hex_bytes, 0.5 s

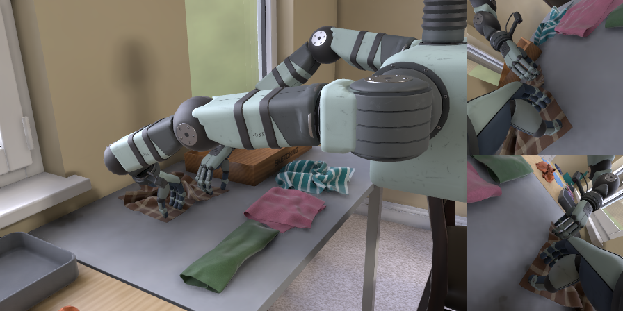R -66 465 1079, -4 100 -1, -72 -4 -70, 34, tips 13 16 104, 18 63 105, 4 63 105, -10 64 103. L -169 465 963, 3 100 3, -55 4 -83, 34, tips 13 -16 104, 18 -63 105, 3 -63 105, -10 -64 102. Base. Camera 1223, -1 33 94, 100 4 0

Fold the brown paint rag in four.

8037FE82E8008008009218008008008008008008008008008008008007FF80183C80080080092A800800800800800800800800800800800800800800800
